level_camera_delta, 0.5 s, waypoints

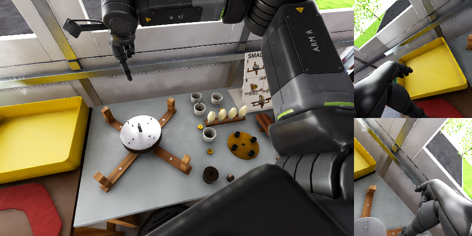R -175 308 450, 0 100 0, -47 0 88, 72, tips 15 -12 123, 16 105 124, 6 44 75, -10 40 67, -22 38 62. L -521 323 160, 0 100 0, 47 0 -88, 96, tips 15 12 123, 21 -106 124, 4 -106 125, -13 -107 122, -28 -104 102. Base. Head -28 52. Camera 647, 0 79 61, 100 0 0

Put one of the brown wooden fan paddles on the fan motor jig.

R580535492500516501469t500521493i500476488m500500501r500500500l501501498 L501500500500500500500 E501500
